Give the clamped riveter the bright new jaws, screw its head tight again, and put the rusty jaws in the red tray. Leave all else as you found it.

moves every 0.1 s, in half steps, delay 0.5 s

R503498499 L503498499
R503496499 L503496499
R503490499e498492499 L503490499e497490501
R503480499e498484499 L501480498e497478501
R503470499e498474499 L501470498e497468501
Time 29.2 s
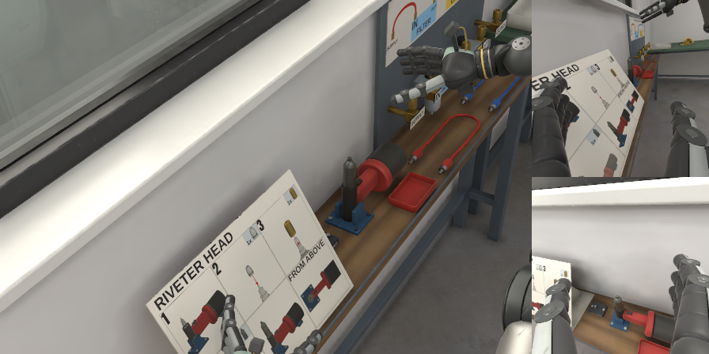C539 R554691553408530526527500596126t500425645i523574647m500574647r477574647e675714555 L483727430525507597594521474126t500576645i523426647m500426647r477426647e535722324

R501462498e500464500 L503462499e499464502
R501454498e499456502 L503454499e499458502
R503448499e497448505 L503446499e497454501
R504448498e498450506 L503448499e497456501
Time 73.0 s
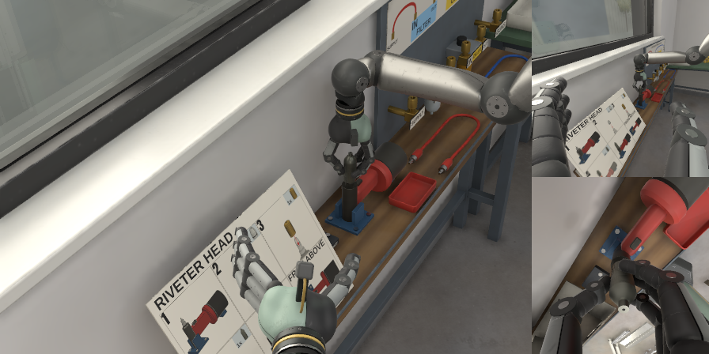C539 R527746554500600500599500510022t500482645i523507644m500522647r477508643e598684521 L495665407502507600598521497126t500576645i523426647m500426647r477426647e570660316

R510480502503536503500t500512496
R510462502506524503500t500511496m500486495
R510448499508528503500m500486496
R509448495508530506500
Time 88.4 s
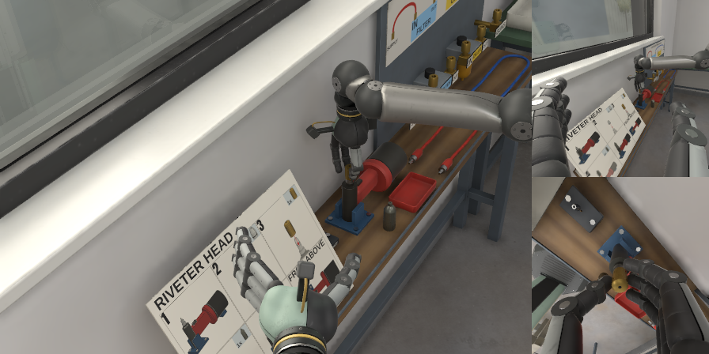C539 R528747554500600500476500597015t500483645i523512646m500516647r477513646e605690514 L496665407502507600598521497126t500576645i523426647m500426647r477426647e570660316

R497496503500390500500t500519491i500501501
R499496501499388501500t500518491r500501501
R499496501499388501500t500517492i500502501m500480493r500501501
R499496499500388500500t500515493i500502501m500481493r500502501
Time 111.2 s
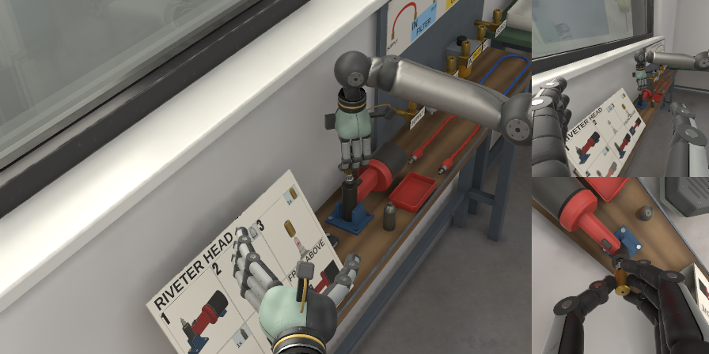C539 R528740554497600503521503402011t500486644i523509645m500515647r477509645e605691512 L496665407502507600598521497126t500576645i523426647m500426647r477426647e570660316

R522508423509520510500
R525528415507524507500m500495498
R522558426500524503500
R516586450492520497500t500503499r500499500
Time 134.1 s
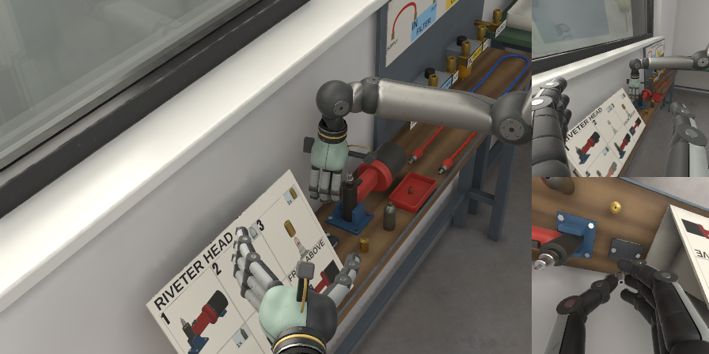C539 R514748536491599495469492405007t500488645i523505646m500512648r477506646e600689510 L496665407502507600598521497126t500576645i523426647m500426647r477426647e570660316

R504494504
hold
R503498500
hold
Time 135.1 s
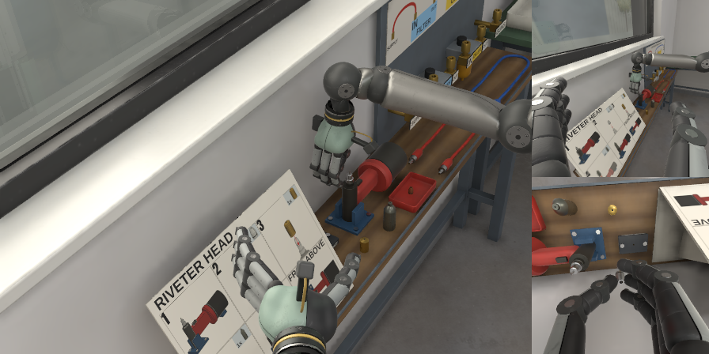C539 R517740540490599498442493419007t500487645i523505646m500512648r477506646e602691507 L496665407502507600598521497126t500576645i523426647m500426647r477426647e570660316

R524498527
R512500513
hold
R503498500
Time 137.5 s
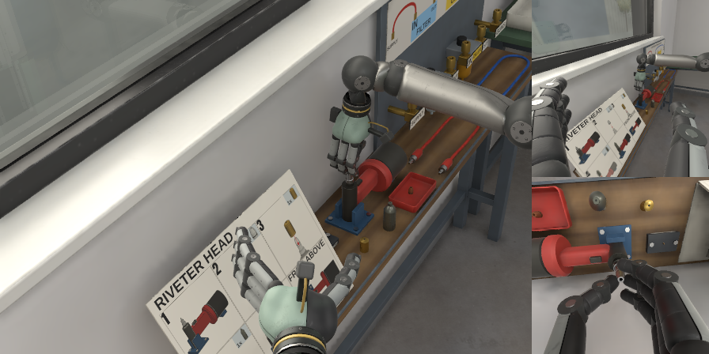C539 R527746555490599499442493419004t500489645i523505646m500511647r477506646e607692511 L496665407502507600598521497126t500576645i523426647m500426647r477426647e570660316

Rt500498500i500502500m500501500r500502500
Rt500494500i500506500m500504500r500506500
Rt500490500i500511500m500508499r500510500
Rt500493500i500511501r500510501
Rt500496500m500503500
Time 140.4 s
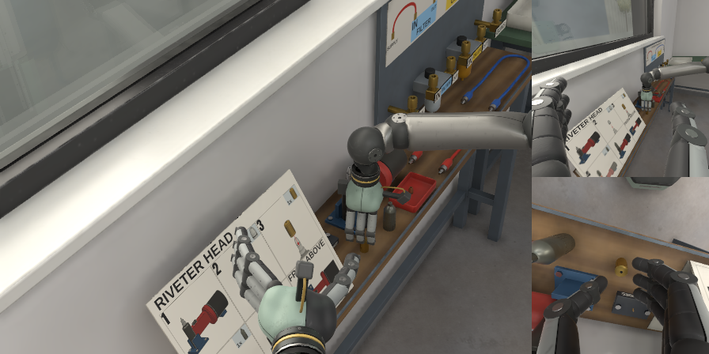C539 R533771528500600501473501404032t500474645i523524647m500524647r477524647e617696511 L496665407502507600598521497126t500576645i523426647m500426647r477426647e570660316

hold
R501500501
hold
R501498501
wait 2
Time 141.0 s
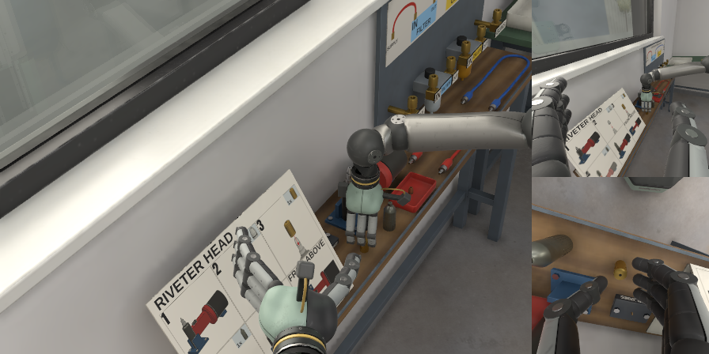C539 R533772528500600500474500404032t500474645i523524647m500524647r477524647e616696511 L496665407502507600598521497126t500576645i523426647m500426647r477426647e570660316

R501506501
R501516501t500502500i500497500m500497500r500498500
R501526501i500498500m500498500r500499500
R503530500t500506499i500497499m500497499r500497500
R503524500t500501500i500499500m500499500r500501500
R501516501t500503499i500498499m500497499r500498499
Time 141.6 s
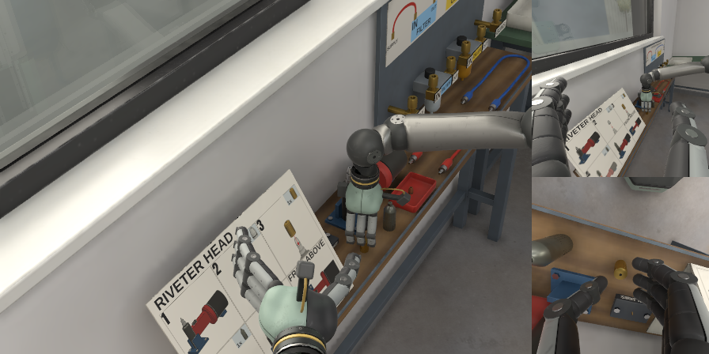C539 R533772528500600500474500404032t500474645i523524647m500524647r477524647e616696512 L496665407502507600598521497126t500576645i523426647m500426647r477426647e570660316

R501506501t500500501i500500501m500499500r500499500
Ri500501500
Rt500499500i500501500m500501500
Rt500503500i500496500m500497500r500498500
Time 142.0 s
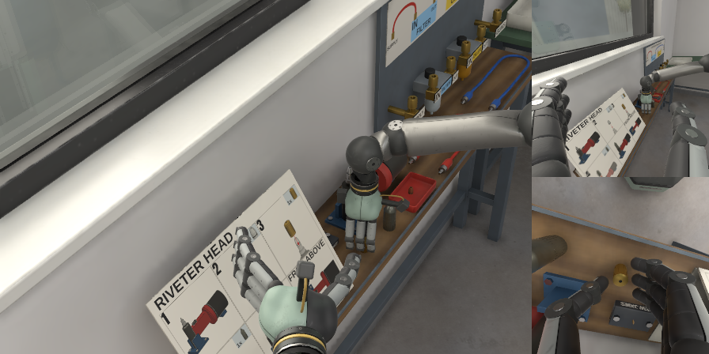C539 R533777528501600500474500404028t500476645i523522647m500522647r477522646e615695514 L496665407502507600598521497126t500576645i523426647m500426647r477426647e570660316

Rt500506500i500495500m500496500r500496500
Ri500495500m500496500r500496500
Rt500505500i500494500m500496500r500496500
Rt500505500i500495500m500495500r500496500
Rt500501500m500501500r500496500
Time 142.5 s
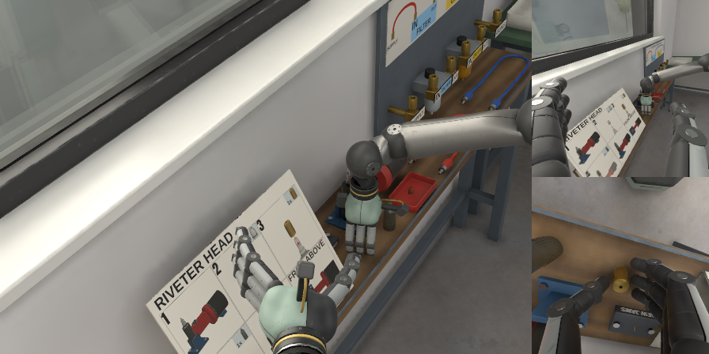C539 R533780528500600500474500404025t500477645i523521647m500521646r477521646e614695515 L496665407502507600598521497126t500576645i523426647m500426647r477426647e570660316

Rt500502499i500499499m500499499r500501500
Rt500505498i500499499m500497499r500500499
Rt500507497i500498499m500495499r500499499
hold
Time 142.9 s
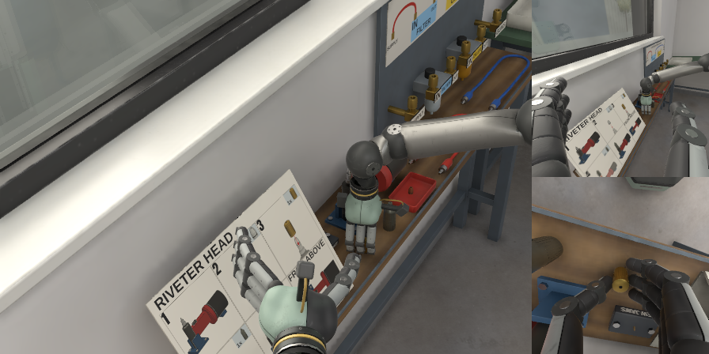C539 R533780528500600500474500404016t500483645i523515647m500517647r477517646e614695515 L496665407502507600598521497126t500576645i523426647m500426647r477426647e570660316

Rm500494498
hold
Rt500504499
hold
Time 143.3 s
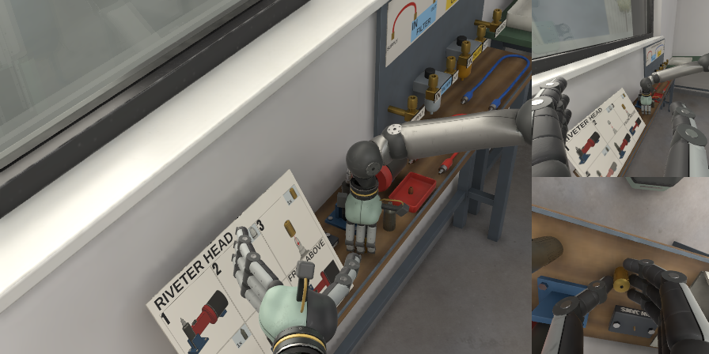C539 R533780528500600500474500404015t500484645i523512646m500517647r477515646e614695515 L496665407502507600598521497126t500576645i523426647m500426647r477426647e570660316

hold
R503484500
R503468500
R503452500501498501500
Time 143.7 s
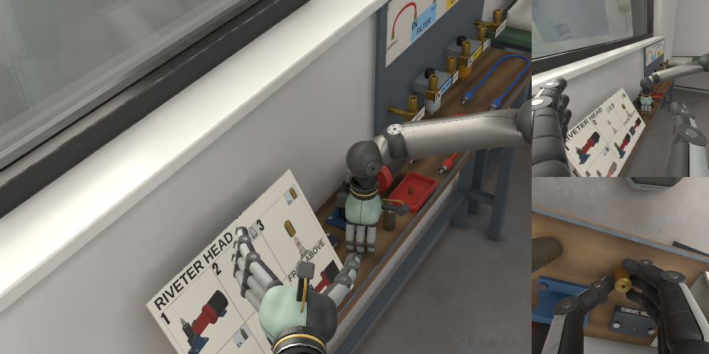C539 R533780528500600500474500404014t500486644i523511646m500518647r477514646e614695515 L496665407502507600598521497126t500576645i523426647m500426647r477426647e570660316

R503438503501496501500
R503430506503494503500
R502426509507490505500
R502416517513486505500
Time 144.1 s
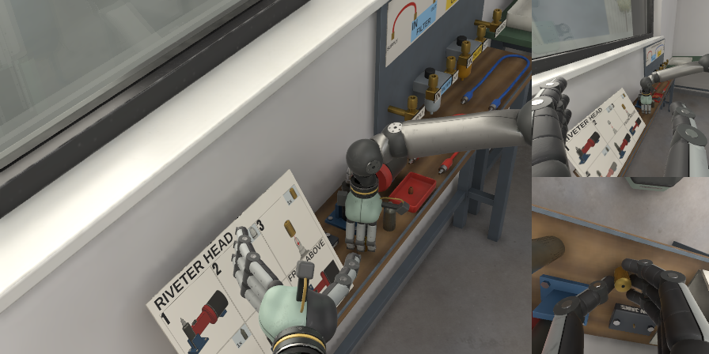C539 R533778528500600500473500404014t500485645i523511646m500518647r477514646e615695514 L496665407502507600598521497126t500576645i523426647m500426647r477426647e570660316

R500404521517482506500
R500400527519480509500
R500408535518478511500
R495436551507474502500
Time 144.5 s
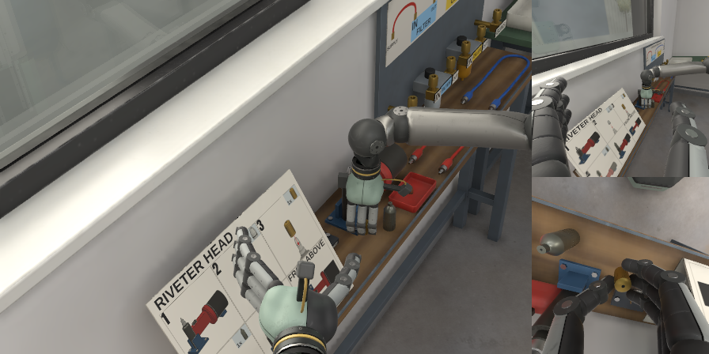C539 R533764529498600502477501403014t500485645i523511646m500517647r477514646e616697510 L496665407502507600598521497126t500576645i523426647m500426647r477426647e570660316

R489464565498472491500
R486492570492470488500
R486506567492472488500
R491506552492480491500
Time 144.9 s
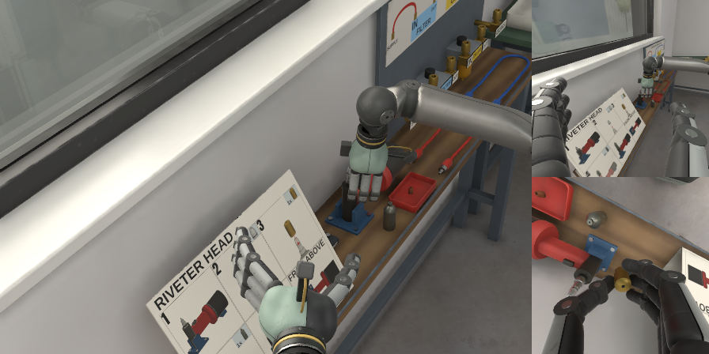C539 R532743534490599514491513401014t500485645i523511646m500518647r477514646e617698504 L496665407502507600598521497126t500576645i523426647m500426647r477426647e570660316

R497502532495488494500
R501498513499494499500
R503496503
hold
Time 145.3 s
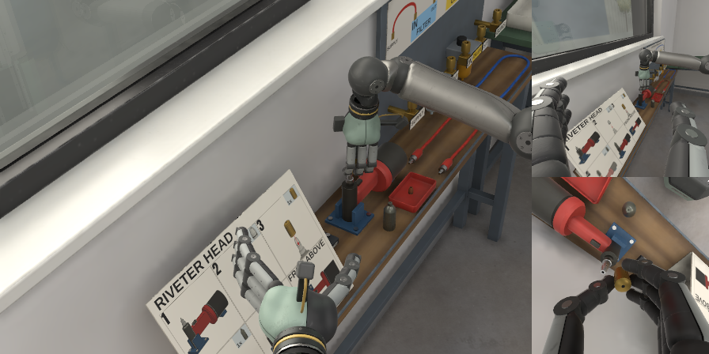C539 R529738548492599509513510401014t500485645i523511646m500518647r477514645e608694505 L495665407502507600598521497126t500576645i523426647m500426647r477426647e570660316

Ri500499500m500493498r500499500
R503500503500500500500
R500504503499496499500
R498504504497490500500
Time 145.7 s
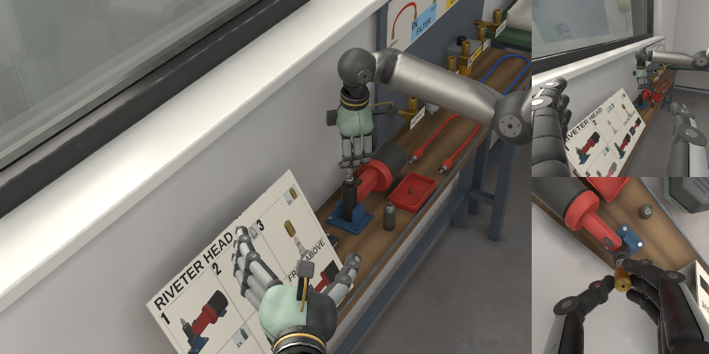C539 R528738554495600506521507403014t500485645i523511646m500518647r477514645e602689511 L496665407502507600598521497126t500576645i523426647m500426647r477426647e570660316

R500506503496486501500
R500506503496482498500
R499508501497474497500
R500508500499468499500
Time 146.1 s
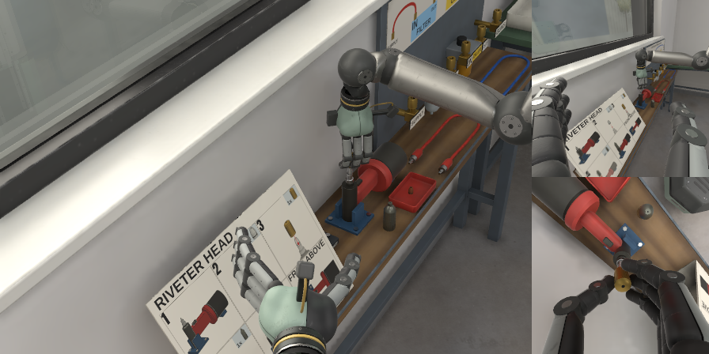C539 R528739554496600506522507403014t500485645i523510646m500518647r477513645e602689512 L496665407502507600598521497126t500576645i523426647m500426647r477426647e570660316

R503510500499466499500
R503508500499464499500
R503508500499464496500
R503508500499466496500e498494515
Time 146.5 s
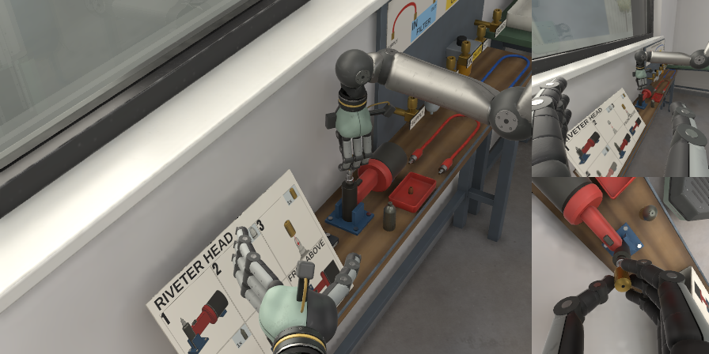C539 R527740554496600503531504405014t500485645i523510646m500518647r477513645e601688514 L496665407502507600598521497126t500576645i523426647m500426647r477426647e570660316

R501506501499468499500e501498510
R503506500499474499500m500492497
R503506500500486500500
R503508500500494500500
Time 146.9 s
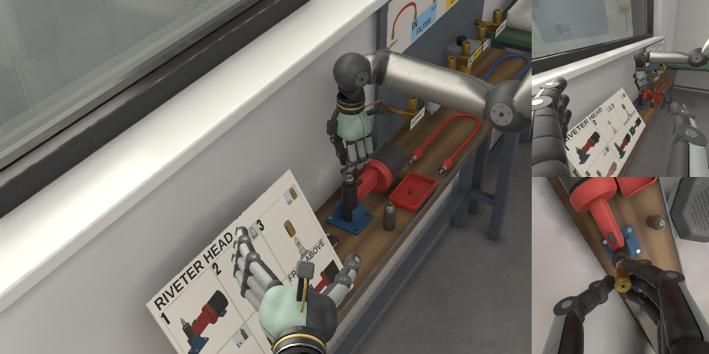C539 R527743554498600501557502418014t500485645i523510646m500517647r477513645e599686517 L496665407502507600598521497126t500576645i523426647m500426647r477426647e570660316

R504510502
R503510503
hold
hold
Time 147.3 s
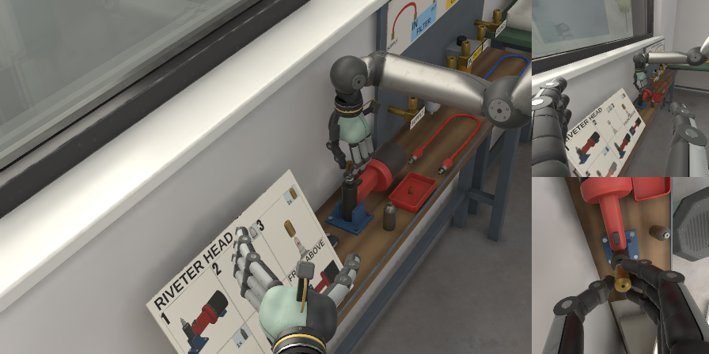C539 R527745554500600500574500432014t500485645i523510646m500517647r477513645e599685519 L496665407502507600598521497126t500576645i523426647m500426647r477426647e570660316

hold
R504500502500546500500t500507498i500498500m500491498r500498500
R504500502500592500500t500514494i500494498m500487496r500494498
R506500500500608500500t500523488i500490495m500483493r500490496
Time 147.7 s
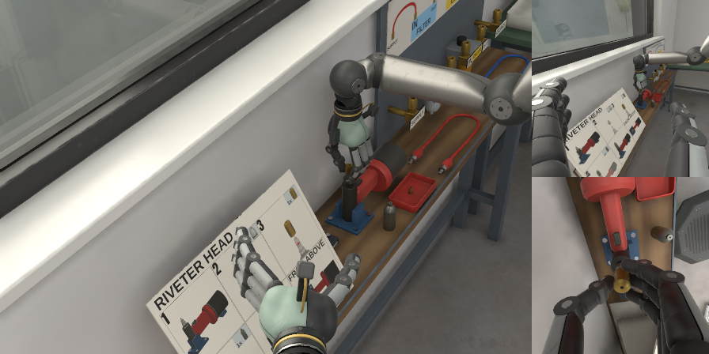C539 R527747554500600500575500434014t500485645i523510646m500517646r477513645e599685521 L496665407502507600598521497126t500576645i523426647m500426647r477426647e570660316

R506500500500608500500m500482493
R507500499500608500500t500523489m500482493r500494498
R507500496500610500500m500481492
R506500495500608500500t500521490
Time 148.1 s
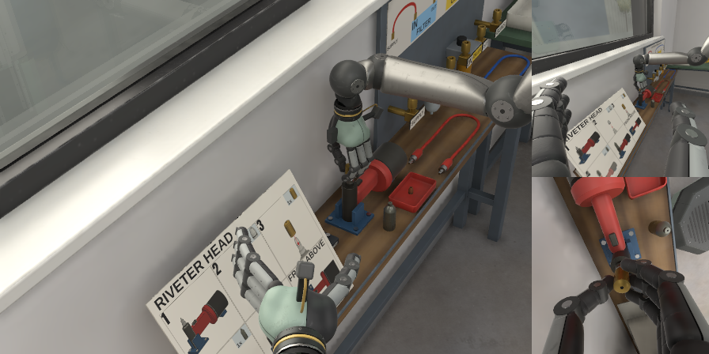C539 R526747554500600500557500418014t500485645i523509646m500517646r477512645e600686520 L496665407502507600598521497126t500576645i523426647m500426647r477426647e570660316

R505500493500608500500i500499501m500480492
R503500492500610500500
R502500493500608500500
R500500494500608500500
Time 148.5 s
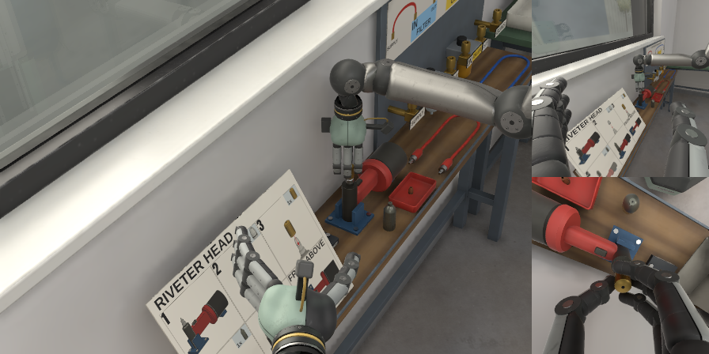C539 R527747555500600500478500402012t500488644i523500641m500518647r477503642e604689516 L496665408502507600598521496126t500576645i523426647m500426647r477426647e570660316

R499500493500608500500
R497500494500608500500
R496500496501608501500
R497500497501608501500
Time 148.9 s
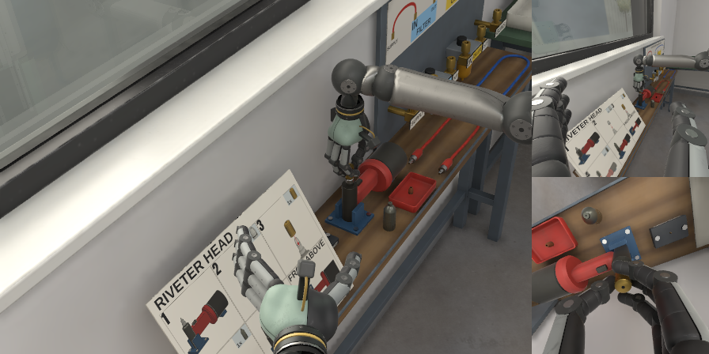C539 R528747555500600500414500450012t500488644i523500642m500518647r477502642e606691514 L496665407502507600598521496126t500576645i523426647m500426647r477426647e570660316

R496498498499610501500
R494498500499610501500
R496500501500602500500t500516493m500484495
R496500504501568501500t500506498m500495499
